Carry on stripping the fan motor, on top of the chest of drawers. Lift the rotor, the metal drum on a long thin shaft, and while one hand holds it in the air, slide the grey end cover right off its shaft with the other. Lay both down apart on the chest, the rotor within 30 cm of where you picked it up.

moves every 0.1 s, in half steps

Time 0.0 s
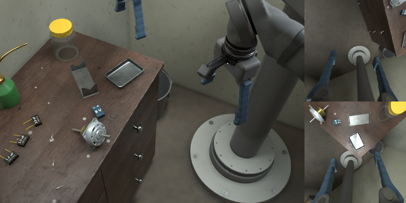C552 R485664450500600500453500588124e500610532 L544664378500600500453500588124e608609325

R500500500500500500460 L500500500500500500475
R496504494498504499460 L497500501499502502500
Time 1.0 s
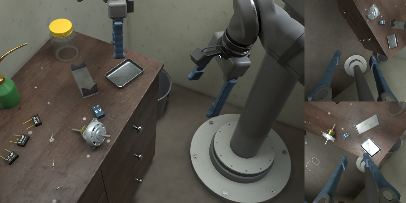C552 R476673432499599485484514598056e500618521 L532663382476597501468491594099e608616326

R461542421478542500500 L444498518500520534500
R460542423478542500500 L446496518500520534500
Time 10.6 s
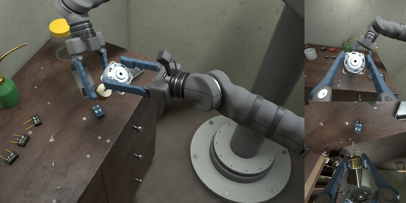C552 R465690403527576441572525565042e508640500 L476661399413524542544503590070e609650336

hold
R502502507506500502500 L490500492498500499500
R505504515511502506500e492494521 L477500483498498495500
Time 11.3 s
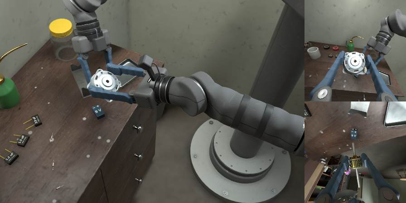C552 R467692408518587453572521566042e506638505 L466662392414532540543502590070e600640335

R511522545542506520500 L421554438490490475500
R511526545542508520500 L427570443490490475500
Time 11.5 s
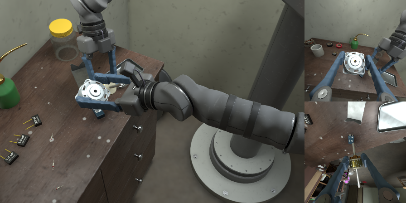C552 R467694412511593464572518567042e505636506 L459666386416539537541501591070e594635337

R511528540542508520500 L444590456492490476500
R509532538541508522500 L458604465492492476500
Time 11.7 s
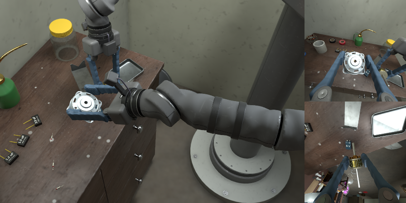C552 R468697416504597476573514567042e504635506 L453673382418546534539501592070e588635341

R508534535541508522500 L471614474492492476500
R508536531543506522500 L479618481490492475500
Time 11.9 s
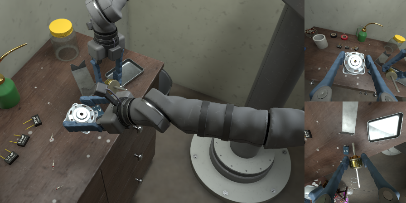C552 R469700419497599488573511567042e504633504 L451683379421552531537500593070e584637345

R505538527544508521500 L488620487490490475500
R504540525544508521500 L491618490490490475500
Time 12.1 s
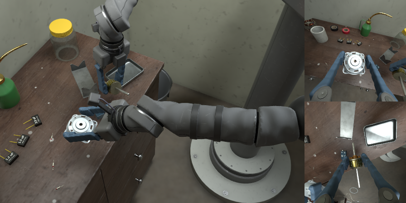C552 R470703422490599501574507567042e505633499 L449693378424559528535499594070e580640350

R501542520542508520500 L496614492491492478500
R502544518541506522500 L498604495493494480500
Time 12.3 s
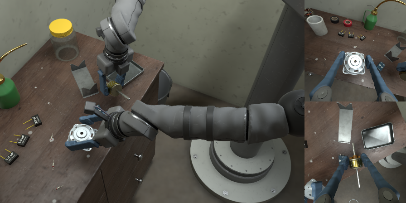C552 R470707424484598514576503565042e507633493 L449704377428565525532499595070e577642355

R500546511536506518500 L499588497495494485500
R502546507529504515500 L500568500
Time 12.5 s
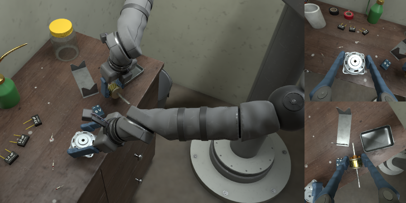C552 R470711425478594525577500564042e510634486 L449712377431569523531499595070e574645360

R500542504 L500550500498498495500
R501534503507500505500 L500532500
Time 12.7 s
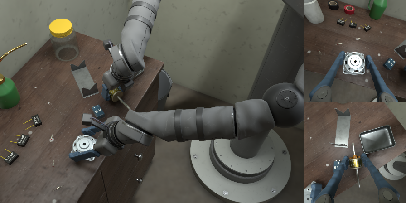C552 R470715425476592532577498563042e513636481 L449717377432570522530499595070e573647363

R499520502501500503500 L500516500
hold
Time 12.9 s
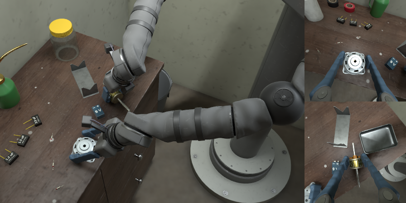C552 R470717426475591532577499563042e514637480 L449719377433571522530499595070e572647364

L501502498
hold
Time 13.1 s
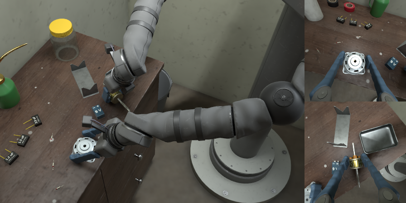C552 R470717426475591532577499563042e514637480 L449719377433571521530500595070e572647364

hold
R500504500500500500513 L500502500500500500519
hold
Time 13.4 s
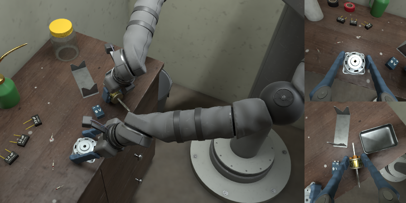C552 R470717426475591532577499563042e514637480 L449719377433571521530500595070e572647364

hold
hold
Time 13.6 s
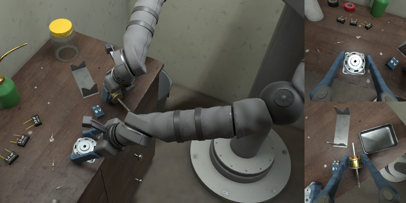C552 R470717426475591532577499563043e514637480 L449719377432571521530500595070e572647364

hold
hold
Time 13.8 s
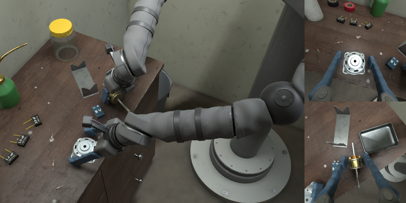C552 R470717426475591533577499563055e514637480 L449719377433571521530500595089e572647364

R500500500 L500498500e500492496
R501490498 L504488500
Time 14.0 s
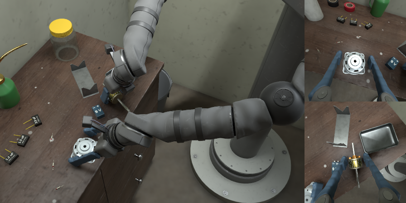C552 R470718426475591533577499563055e514637480 L449719377433571521530500595089e572647364

R504474495 L510474497
R508446490 L520448493
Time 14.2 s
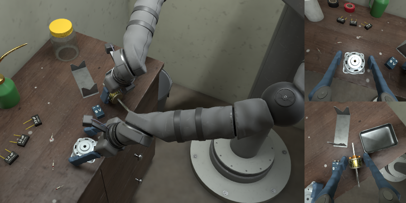C552 R470716425475591532577499563055e514636481 L449718377432571521530500595089e573646362

R511422487 L528428489
R510406485 L535412487
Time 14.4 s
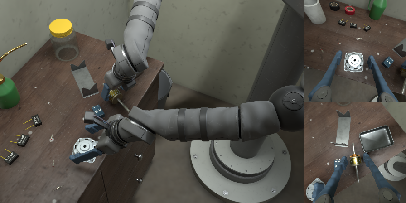C552 R471710424474591532577499563055e512634481 L451712376432571521530500596089e576643356

R510404485e485430494 L536412490
R509424488e488426491 L529428492
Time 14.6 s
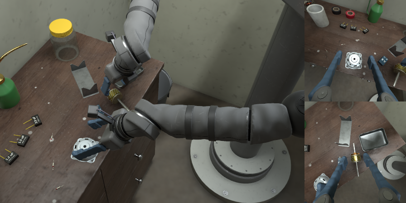C552 R472702423474591532577500564055e511629481 L455704375432571521529500596089e579638350

R507446492e491434490 L521450495
R504472495e496462492 L511472498
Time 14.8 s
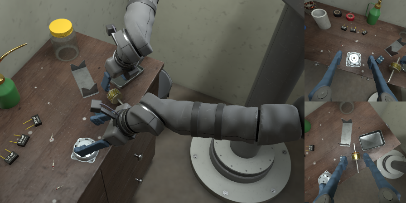C552 R473696422474591532577499564055e510622481 L457699374432571521530500596089e581635347

R501488498
hold
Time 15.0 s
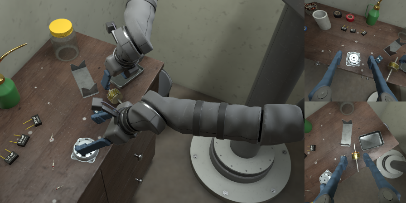C552 R473694422474591532577499564055e510620480 L457697374432571521530500596089e582635346

hold
hold
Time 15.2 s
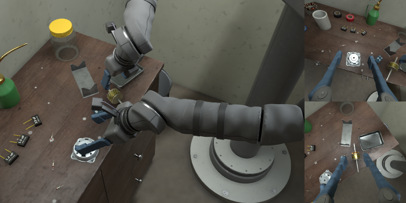C552 R473694422475591532577499563055e510620480 L457697374433571521530500595089e582635346

hold
hold
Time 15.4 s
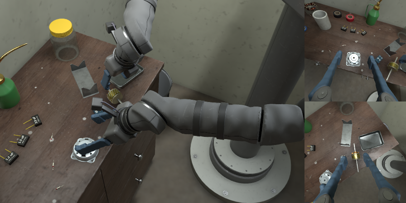C552 R473694422475591532577499563055e510620480 L457697374433571521530500595089e582635346

hold
hold
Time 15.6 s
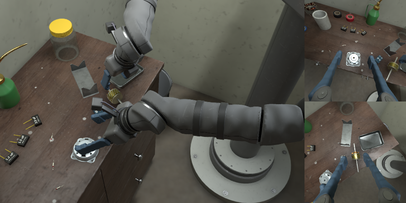C552 R473694422475591532577499563055e510620480 L457697374433571521530500595089e582635346

hold
hold
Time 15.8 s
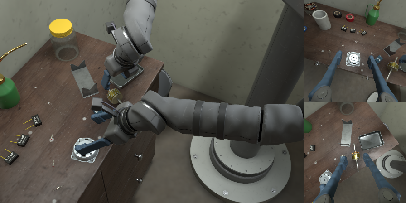C552 R473694422475591532577499563055e510620480 L457697374433571521530500595089e582635346

done
